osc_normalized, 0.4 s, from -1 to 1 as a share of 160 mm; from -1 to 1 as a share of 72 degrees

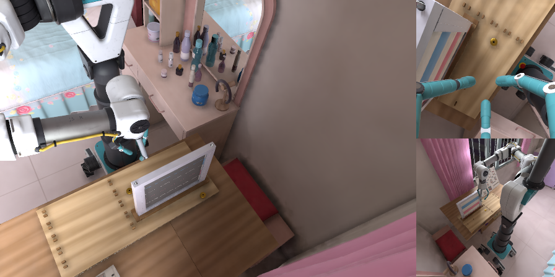R 356 -52 273, 0 6 -100, -100 0 0, 35, tips 0 -23 199, 20 12 199, -21 12 199. Base. Camera 804 -234 1109, -38 41 -83, 56 82 15

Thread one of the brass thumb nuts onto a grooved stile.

[0.027, -0.161, -0.550, 0.034, 0.000, 0.014, 0.60, 0.000, 0.000, 0.000, 0.000, 0.000, 0.000, 0.000, 0.000, 0.000, 0.000, 0.000, 0.000]
